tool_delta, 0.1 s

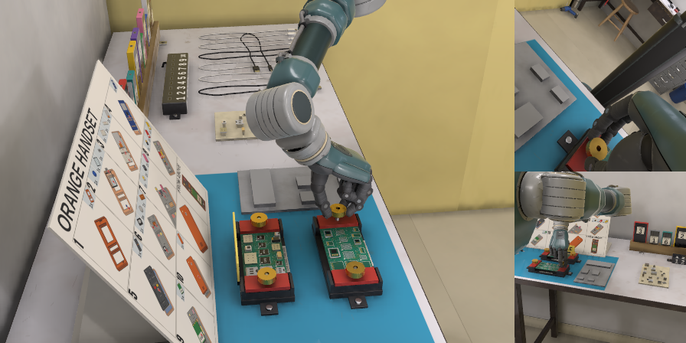R 115 566 773, 0 100 -1, 94 1 34, 17, tips 14 29 124, 24 61 125, 6 63 125, -10 43 56, -22 41 51. Base. Camera 616, -1 54 84, 100 2 0

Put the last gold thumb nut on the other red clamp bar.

R500500503500500500485t501511497i499495499m499495498r500500500l500500500 B500500500
